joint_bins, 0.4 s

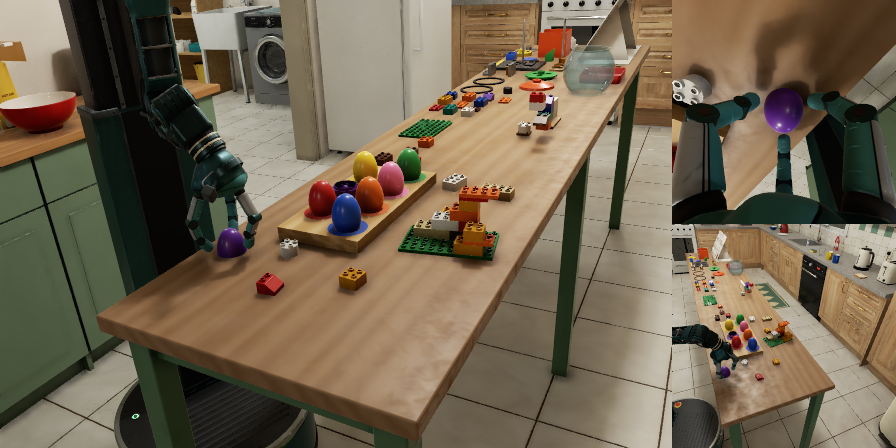R joints 19 -9 118 26 -78 140, 371 -49 29, 0 0 -100, -92 -38 0, 65, tips 0 -41 153, 35 20 153, -36 21 152. Torso joints 766. Base. Camera 1286 -474 487, -74 53 -41, 61 79 -8

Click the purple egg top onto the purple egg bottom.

128 127 123 129 133 125 84 128 134 128 123 125 128 131 125 128 128 128 128 128
